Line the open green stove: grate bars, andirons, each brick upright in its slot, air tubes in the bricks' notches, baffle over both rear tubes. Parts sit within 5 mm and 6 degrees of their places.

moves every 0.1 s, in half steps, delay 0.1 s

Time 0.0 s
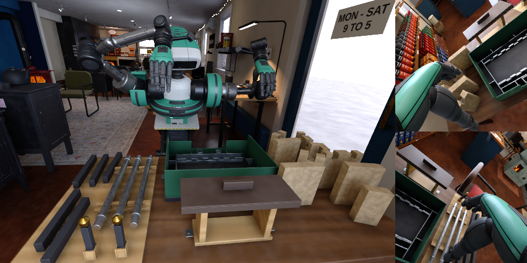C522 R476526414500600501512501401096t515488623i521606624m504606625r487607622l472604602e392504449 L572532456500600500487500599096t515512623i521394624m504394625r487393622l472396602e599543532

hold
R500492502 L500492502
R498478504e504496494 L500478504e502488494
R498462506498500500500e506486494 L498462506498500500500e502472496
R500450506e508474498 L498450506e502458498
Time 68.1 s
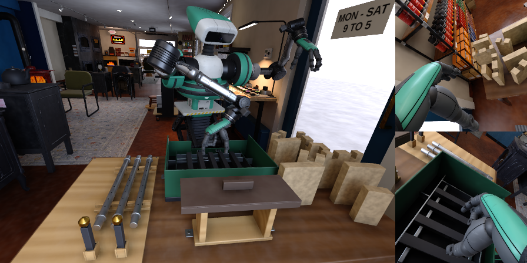C522 R521582407505598482401503489047t515504624i515589625m506544574r490540566l479539560e468498421 L629506485500600499458501591096t515512623i521394624m504394625r487393622l472396602e631516567

R442462421494500500500t500513500i500487500
R436480413494500502500t500511500i500488500e448488505
R435488411494500502500t500509500i500493500e454490506
R438488413494500500500t500506500i500495500
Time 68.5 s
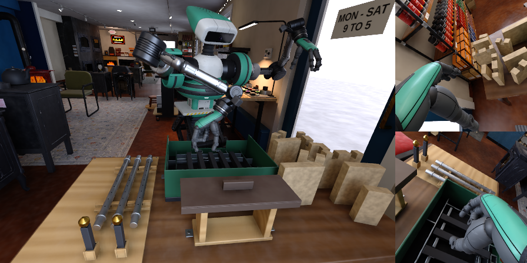C522 R508575390505598479401502489025t515519624i515574625m506544574r490540566l479539560e456495422 L629506485500600499458501591096t515512623i521394624m504394625r487393622l472396602e631515568

R436492413494500500500t500502500i499496500
R435488411494498500500t500499500i499499500
R435490411494498500500t501507499i501492499m500500499r500501499l500500499
R435490411492500500500t500502500i500499500m500500501r500501500l501500500e470518502
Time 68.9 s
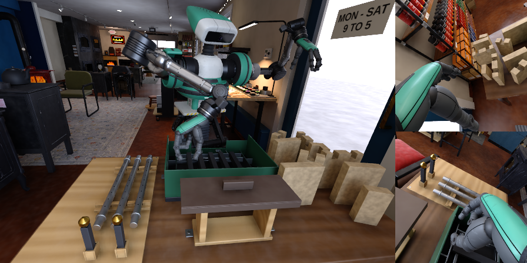C522 R494573370505597476401502488020t515523624i515571625m506544574r490540566l479539560e448496423 L629506485500600499458501591096t515512623i521394624m504394625r487393622l472396602e631516567

R436490413492500500500t500506499i500494499m501500500e476522499
R436490413492500500500t499498500i499502500m500500501r500500501l500500501e480526499 Le500500500
R435492411t500498500e488526499
R435492411494500500500e496522498
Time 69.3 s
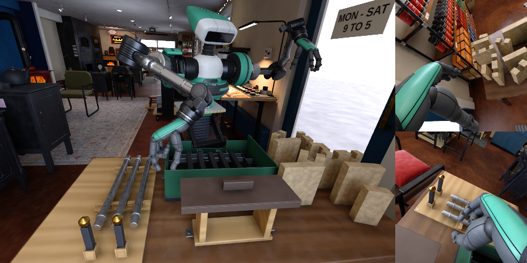C522 R480571351505596472401502488014t515526624i515567625m506543574r490540566l479539560e444501423 L629506485500600499458501591096t515512623i521394624m504394625r487393622l472396602e631516567

R437490411492500500500e510518494
R438492413492500500500e518516493
R446508423494498500500
R457532438494498500500
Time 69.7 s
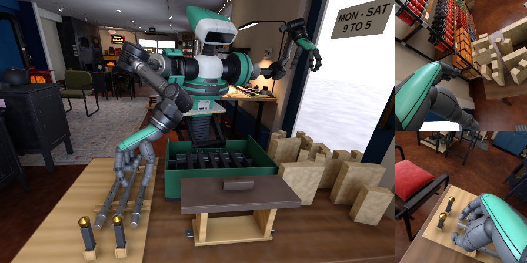C522 R466569331505595468401501488016t515525624i515569625m506544574r490540566l479539560e447506421 L629506485500600499458501591096t515512623i521394624m504394625r487393622l472396602e631516567

R474546459
R489540481
R502524496
R504510500
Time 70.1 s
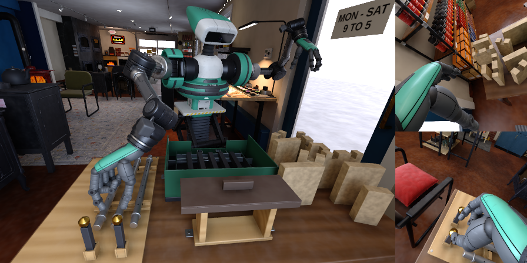C522 R461577324505594466401501487016t515525624i515569625m506544574r490540566l479539560e451511420 L629506485500600499458501591096t515512623i521394624m504394625r487393622l472396602e631516567

R502502502
hold
hold
R504512500500502500500
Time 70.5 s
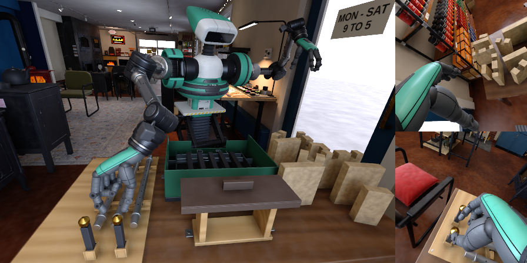C522 R461578324505594466401500487016t515525624i515569625m506544574r490540566l479539560e451511420 L629506485500600499458501591096t515512623i521394624m504394625r487393622l472396602e631516567

R508524502498502502500
R508534502
R502536500
R500540500
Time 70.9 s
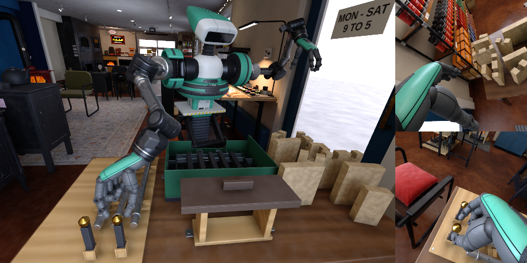C522 R462584324504594465401499488016t515525624i515569625m506544574r490540566l479539560e454515419 L629506485500600499458501591096t515512623i521394624m504394625r487393622l472396602e631516567

R500538500t500502500i500499500
R500532500t500503500i500497500m500500499r500500499l500500499
R500526500t500501500i500499500m501500500r500499500
R500514500t500504499i500496499m500500499r500500499
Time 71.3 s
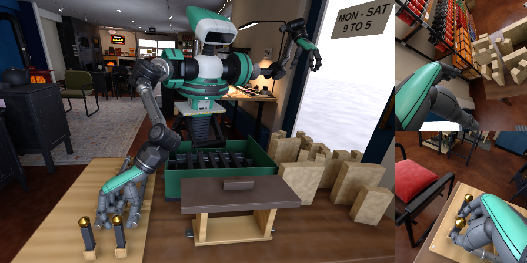C522 R462591324504594465401500488014t515527624i515567625m506544574r490540566l478539560e456519419 L629506485500600499458501591096t515512623i521394624m504394625r487393622l472396602e631516567

Rt500510498i501491498m500500497r500500497l501501498
Rt500501500i500499500m499500500r500501500l501500500
Rt500503500i500497500m500500499r500500499l500500499
Rt501508498i501491498m500500497r500500497l500500498
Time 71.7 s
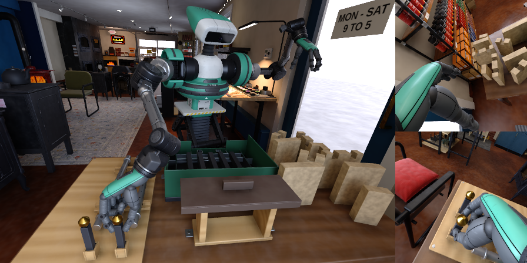C522 R462593324504594465401500488007t515531623i516563624m506543573r490540565l479539558e456520419 L629506485500600499458501591096t515512623i521394624m504394625r487393622l472396602e631516567

R500496500t501514496i502486496r500500497
R500488500i502488496m500500497r500500497l501501498
R500472500t501513496i502487496m500500497r500500497l501501498
R500448502m500500497l501501498
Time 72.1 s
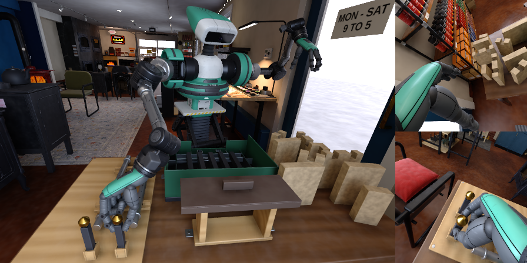C522 R462591324504594465401499488003t515534623i516560624m506543569r490540561l479540556e455518419 L629506485500600499458501591096t515512623i521394624m504394625r487393622l472396602e631516567

R500424504t502513496m500500497r500501497l500500498
R502404508t502514496m500500497l500500498
R509392516
R520394531t502515495i502486495m500501498r500501498l500501498
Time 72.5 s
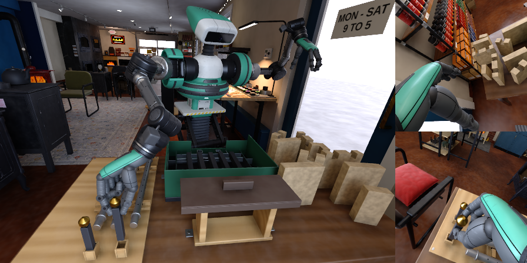C522 R463574325504594465401499488003t515534623i516560625m507544565r490541558l479540553e449508421 L629506485500600499458501591096t515512623i521394624m504394625r487393622l472396602e631516567

R529406551
R540426570
R548448584r499501499e467460520
R555474591e475472515
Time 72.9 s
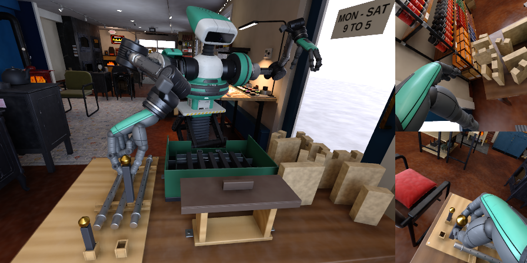C522 R470556337504593465401499488003t515534623i516560625m507545563r490542556l478541551e441498425 L629506485500600499458501591096t515512623i521394624m504394625r487393622l472396602e631516567

R559494597e485480511
R559506597e490490506
R559514599e498496502
R559514597e504496500
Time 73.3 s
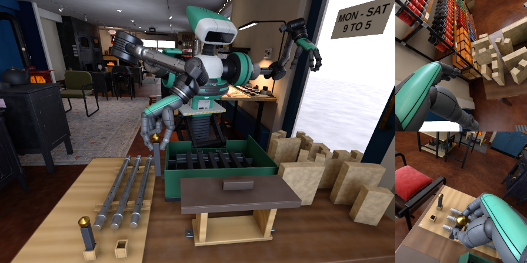C522 R482555358504593465401499488003t515534623i516560625m507545563r490542556l478541551e438495426 L629507485500600499458501591096t515512623i521394624m504394625r487393622l472396602e631516567

R559514597e514498495
R559516599e522498493
R559516599e528492493
R559516599e540494490
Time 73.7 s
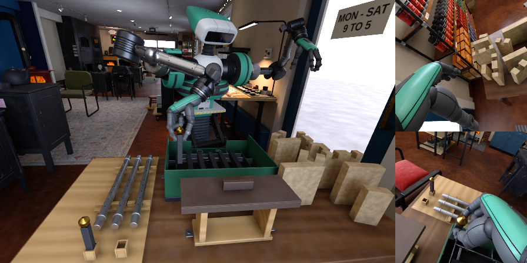C522 R495558379504593465401499488003t515534623i516560625m507545563r490542556l478541551e442494425 L629506485500600499458501591096t515512623i521394624m504394625r487393622l472396602e631516568

R561516599e554478493
R559516599e566464499
R559514599e570466500
R559516601e578468504
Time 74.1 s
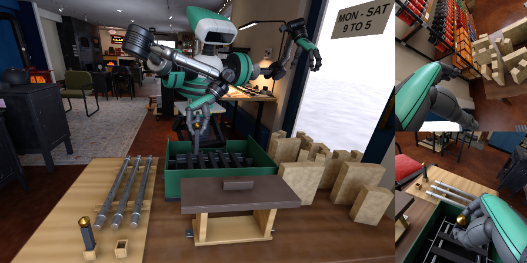C522 R507561400504593464401499488003t515534623i516560625m507545563r490542556l478541551e455488425 L629506485500600499458501591096t515512623i521394624m504394625r487393622l472396602e631516567

R559516601e584472508
R559516599e591472515
R559516599e593476521
R559518599e591490521
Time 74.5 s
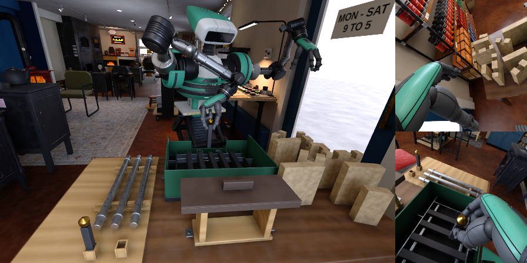C522 R520564421503593464401499488003t515534623i516560625m507545563r490542556l478541551e475482428 L629506485500600499458501591096t515512623i521394624m504394625r487393622l472396602e631516568

R555524597
R544540576
R531554551
R515548525
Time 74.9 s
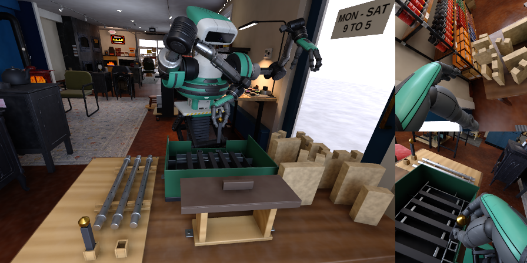C522 R530571439503593464401499488003t515534623i516560625m507545563r490542556l478541551e492486431 L629506485500600499458501591096t515512623i521394624m504394625r487393622l472396602e631516567

R504532510e512532491
R500516504t503514496
hold
hold
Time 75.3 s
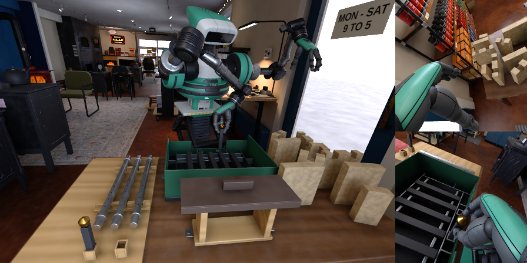C522 R531577441503594465401499488003t515534624i516560625m507545563r490542556l478541551e494491430 L629506485500600499458501591096t515512623i521394624m504394625r487393622l472396602e631516567

hold
R496504502
R494512502498498500500
R496520502
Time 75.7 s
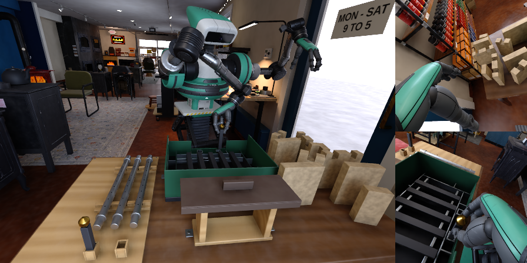C522 R531578441504594465401499488003t516534624i516560625m507545563r490542556l478541551e494491430 L629506485500600499458501591096t515512623i521394624m504394625r487393622l472396602e631516567

R498522502498500500500
R498518502
R498512502
R498506500
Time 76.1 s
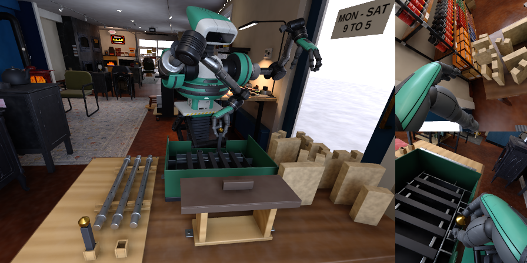C522 R530583442504593464401499488003t516534624i516560625m507545563r490542556l478541551e495494430 L629506485500600499458501591096t515512623i521394624m504394625r487393622l472396602e631516567

R500502500
hold
hold
R500506500
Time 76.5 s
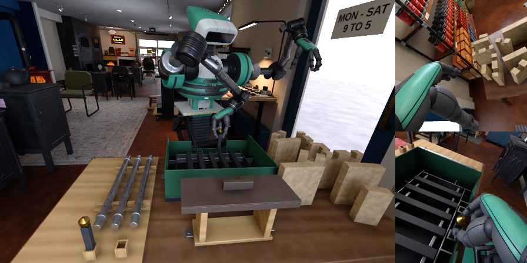C522 R530583442504593464401499488003t516534624i516560625m507545563r490542556l478541551e496494430 L629506485500600499458501591096t515512623i521394624m504394625r487393622l472396602e631516567

R500514500
R498518502
R498518500
R500518500
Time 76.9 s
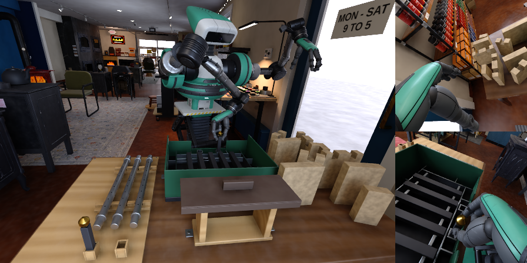C522 R530587442504593464401499488003t516534624i516560625m507545563r490542556l478541551e497496430 L629506485500600499458501591096t515512623i521394624m504394625r487393622l472396602e631516567

R500516500t501511496i502489496
R500508500t500504499i500496499
Rt500499500i500501500
Rt500499500i500501500
Rt500498500i500502500
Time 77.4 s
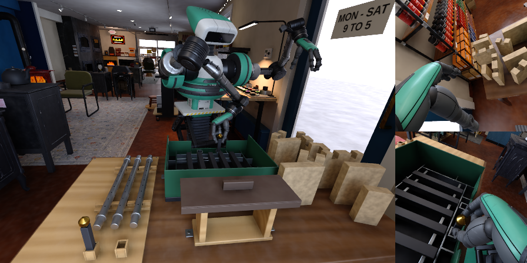C522 R530589442504593464401499488006t516532624i516562625m507545563r490542556l478541551e498498430 L629506485500600499458501591096t515512623i521394624m504394625r487393622l472396602e631516567

Rt500498500i500502500
Rt500493500i500506500m500500502r500499501l500499501
R500500502t500492500i500507500m500499505r500497503l500499504
Rm500499504r500498506l500499503
Rm500500506l501499506
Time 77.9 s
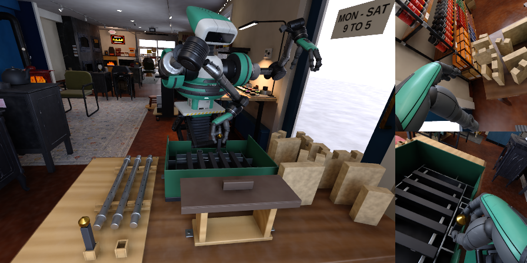C522 R530590442504593464401499488014t516527624i516567625m507544566r490541557l478541553e498498430 L629506485500600499458501591096t515512623i521394624m504394625r487393622l472396602e631516567

R500496500t500498500m500500506l501499504
R500484500i500501500m500500505r500500502l501499503
R498466498r500500502
R498438498r500500502l500500501
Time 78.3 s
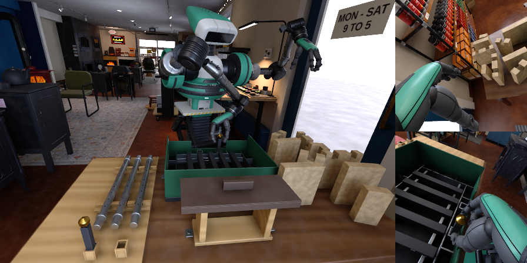C522 R530587442504593464401499488019t515523624i516570625m507543573r490540563l479539558e496495430 L629506485500600499458501591096t515512623i521394624m504394625r487393622l472396602e631516567

R494420492t500501500i500499500m500500501r500500503l500500501
R472436463t500502500i500498500r500500502
R450464430t500508499i500493499m500500498r500501499l501500499
R440486413500500500500t499500500i500501500m499500500r500501500l501500500
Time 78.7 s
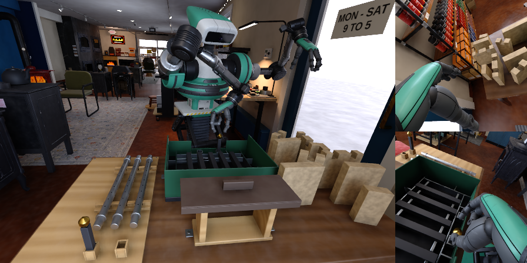C522 R526574436504593464401499487017t515524624i516569625m507543574r490540566l478539559e484487428 L629506485500600499458501591096t515512623i521394624m504394625r487393622l472396602e631516567

R435498409t500505499i500495499m500500499r500500499l500500499
R433502409t500497501i500502501m500500502r500500501l500500501e418488492
R433500409i499502501m500500501
R433500409
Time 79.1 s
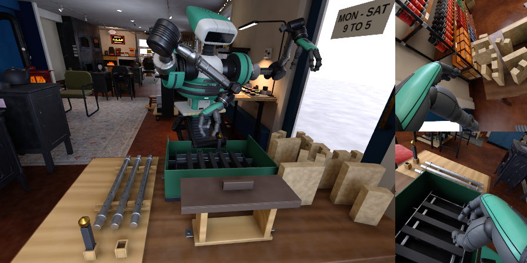C522 R512573416504593465401500487014t515527624i516568625m506543574r490540565l479539559e465485425 L629506485500600499458501591096t515512623i521394624m504394625r487393622l472396602e631516567

R433502407500500500500
R433502407
R435502407e428526502
R435500407e428538502
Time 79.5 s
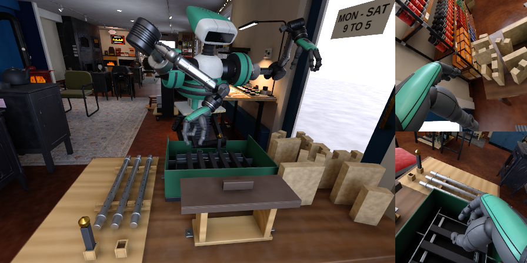C522 R498573396505594465401500487017t515525624i515569626m506543574r490540566l479539560e448488426 L629506485500600499458501591096t515512623i521394624m504394625r487393622l472396602e631516568

R433502407e428548504
R433502407e436552505
R431502407e446550507
R433500407e460534508
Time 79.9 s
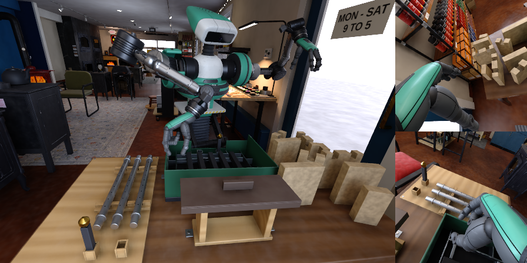C522 R484574376505594465401500487017t515525624i515569626m506543574r490540566l479539560e434499427 L629506485500600499458501591096t515512623i521394624m504394625r487393622l472396602e631516567

R433502407e474530505 Le500500502
R435502407500500500500e484524505
R433502407e494518500
R435500407e502522496
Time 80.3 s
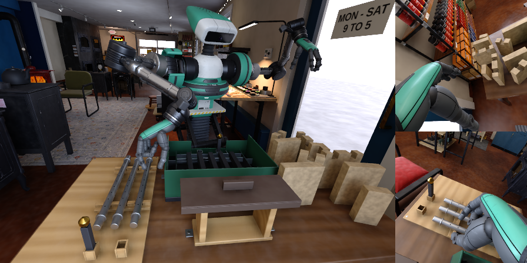C522 R469574356505594466401501487017t515525624i515569626m506543574r490540566l479539560e431504428 L629506485500600499458501591096t515512623i521394624m504394625r487393622l472396602e631516568

R435502409e510524494 Le502504496
R435502409
R437502407
R439502411
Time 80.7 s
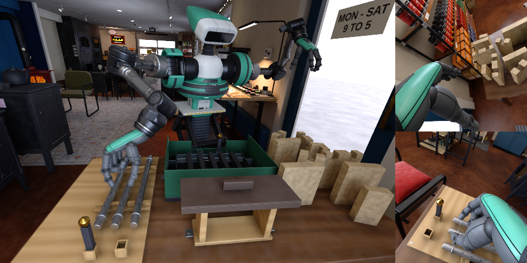C522 R455575336505594466401500487017t515525624i515569626m506543574r490540566l479539560e435508425 L629506485500600499458501591096t515512623i521394624m504394625r487393622l472396602e632516567

R444504421
R463516446
R483524471498500500500
R495518488
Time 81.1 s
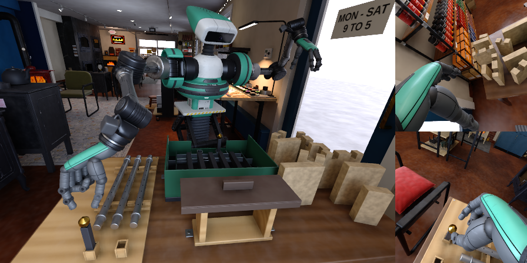C522 R445577322505594466401500487017t515525624i515569626m506543574r490540566l479539560e443513422 L629506485500600499458501591096t515512623i521394624m504394625r487393622l472396602e632516567

R500506496
hold
hold
hold
hold
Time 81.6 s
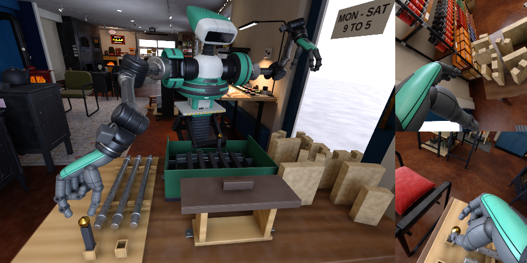C522 R444579321505594465401500487017t515525624i515569626m506543574r490540566l479539560e444514421 L629506485500600499458501591096t515512623i521394624m504394625r487393622l472396602e632516567

R502500500
hold
hold
R500500500
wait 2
R500518502
R502536502502500500500
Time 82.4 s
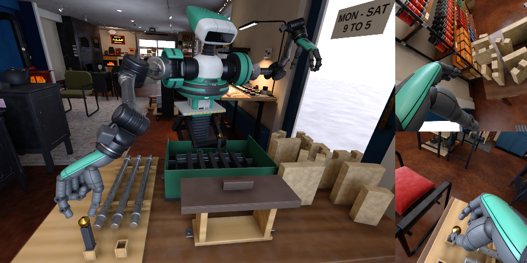C522 R444579321505594465401500487017t515525624i515569626m506543574r490540566l479539560e445515421 L629506485500600499458501591096t515512623i521394624m504394625r487393622l472396602e632516567

R502546502
R500546502t500501500i500499500
R498542502t500505499i500494499m500500499l500500499
R500534500t500502500i500498500m500500501l501500500
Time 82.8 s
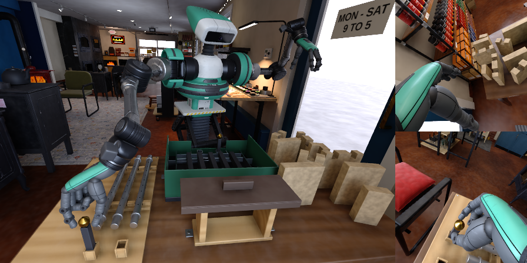C522 R445589322505594466401500487016t515525624i515569626m506543574r490540566l479539560e447520421 L629506485500600499458501591096t515512623i521394624m504394625r487393622l472396602e632516567

R502518500m500500501
hold
Rt500499500
Rt500502500i500497500
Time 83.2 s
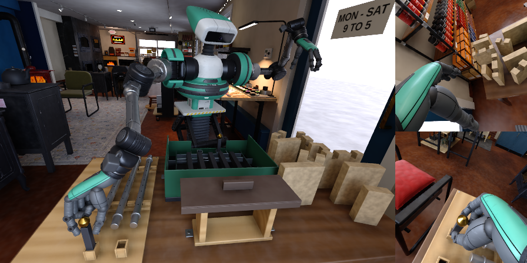C522 R445593322505594466401500487014t515527624i515567626m506543575r490540566l479539560e449521421 L629506485500600499458501591096t515512623i521394624m504394625r487393622l472396602e632516567

R498500500t500505500i500494500
hold
Rt500504500i501494500
Rt500504500i501494500
Rt500504500i501495500
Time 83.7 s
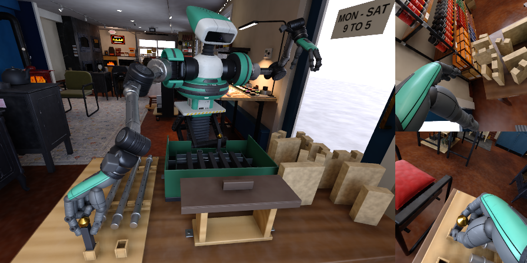C522 R445593322505594466401500487005t515531624i516561626m506543575r490540566l479539560e449522421 L629506485500600499458501591096t515512623i521394624m504394625r487393622l472396602e632516567

Rt500505499i500494498m500500499
Rt501512496i502488495m500500497r500500497l500500498
R500498500t502517494i503483493l500500497
R500488500m500500497r500500497
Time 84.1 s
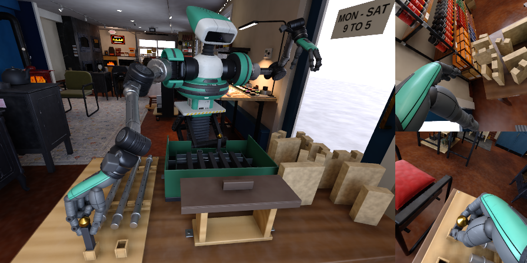C522 R445593322505594466401500487003t515533624i516559625m506543573r490540564l479539558e449522421 L629506485500600499458501591096t515512623i521394624m504394625r487393622l472396602e632516567

R500474500t502518494i503483494m500500497r500500497l501500497
R500450500m500500497r500500497
R500428502t502517494i502482493m500500497r500500497l501501498
R504406508m500500497r500500497l500500498
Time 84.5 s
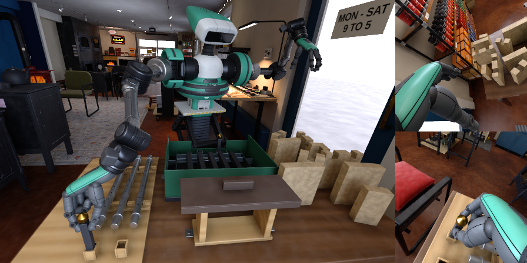C522 R445585321505594466401500487003t515533624i518559626m506544569r490540561l479539555e445516421 L629506485500600499458501591096t515512623i521394624m504394625r487393622l472396602e632516567

R511396517
R524400535m500500497r500501498l500500498
R535412552
R546434570m500500497r500501498l500501499e453458524
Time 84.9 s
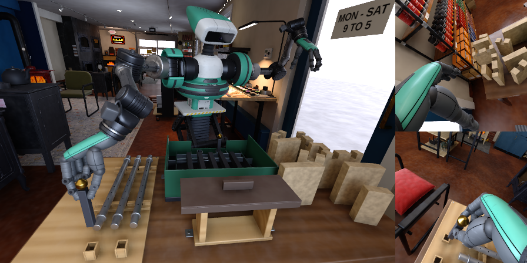C522 R448564327505594466401500487003t515533624i516559626m506544566r490541558l479540553e436505425 L629506485500600499458501591096t515512623i521394624m504394625r487393622l472396602e632516567

R554456581500500500500e459468526
R559476589
R561486591t503517494m500501499r499501499l500501499
R561494593
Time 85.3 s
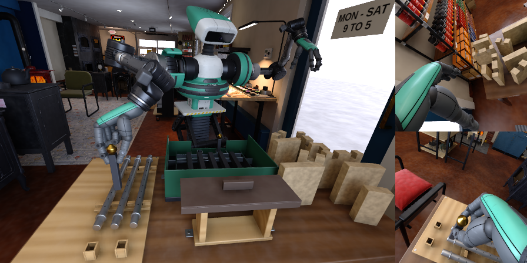C522 R460556345505594465401500487003t515533624i516559626m507544563r490541557l479540552e428501430 L629506485500600499458501591096t515512623i521394624m504394625r487393622l472396602e631516567

R563496593
R563496593
R561494593
R561494595e510488498
